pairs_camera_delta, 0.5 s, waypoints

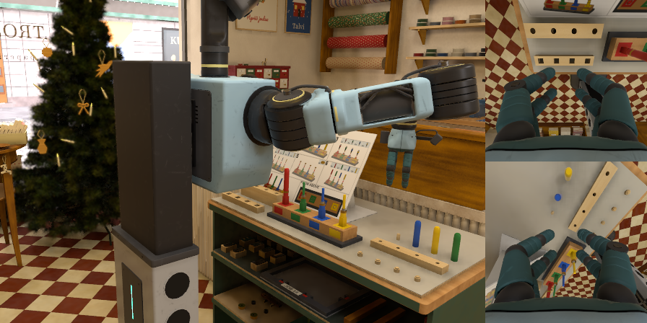R 403 46 1096, -2 97 23, -40 21 -90, 32, tips 18 -24 131, 19 24 131, -19 24 131, -19 -23 131. L 16 -33 1407, -1 98 22, 61 18 -77, 30, tips 18 23 131, 19 -23 131, -19 -23 131, -19 23 131. Base. Camera 481, 1 -97 -23

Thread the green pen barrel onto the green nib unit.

R: position x=+103 y=+55 z=-81 rotation rx=+0.2 ry=-37.8 rz=-8.9 grip=-1 thumb thumb_x=+0 thumb_y=+0 thumb_z=+0 index index_x=+0 index_y=+0 index_z=+0 middle middle_x=+0 middle_y=+0 middle_z=+0 ring ring_x=+0 ring_y=+0 ring_z=+0 | L: position x=+0 y=+0 z=+0 grip=-1 thumb thumb_x=+0 thumb_y=+1 thumb_z=+0 index index_x=+0 index_y=+0 index_z=+0 middle middle_x=+0 middle_y=+0 middle_z=+0 ring ring_x=+0 ring_y=+0 ring_z=+0
